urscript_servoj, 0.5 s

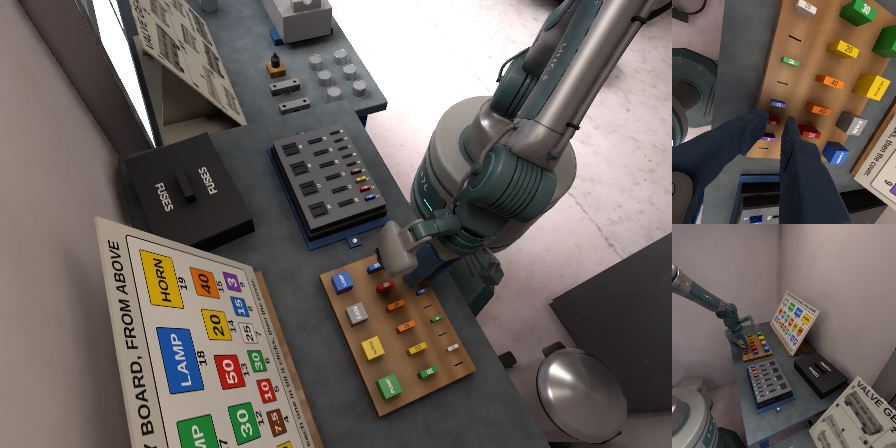R joints -45 8 127 -16 34 140, 371 287 910, 26 4 -97, 96 13 26, 21. Torso joints 64. Camera 602 475 1524, -19 -45 -88, -96 26 7
servoj([-0.7873, 0.1423, 2.2088, -0.2822, 0.5967, 2.4386])
rq_move(195)
set_torso([0.064])

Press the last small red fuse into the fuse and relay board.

servoj([-0.7887, 0.1546, 2.2220, -0.2936, 0.5726, 2.4535])
